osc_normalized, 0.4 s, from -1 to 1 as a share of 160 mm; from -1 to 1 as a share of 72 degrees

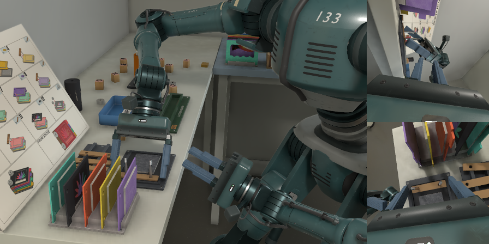R 438 -117 28, 36 44 -82, 79 -61 1, 100. L 335 -64 57, 58 -74 35, -32 19 93, 24. Base. Camera 753 637 517, -45 -79 -42, -87 48 2

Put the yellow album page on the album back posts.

[0.000, 0.000, 0.227, 0.000, 0.000, 0.000, -0.81, 0.000, 0.000, 0.000, 0.000, 0.000, 0.000, 0.56, 0.000, 0.000, 0.000]
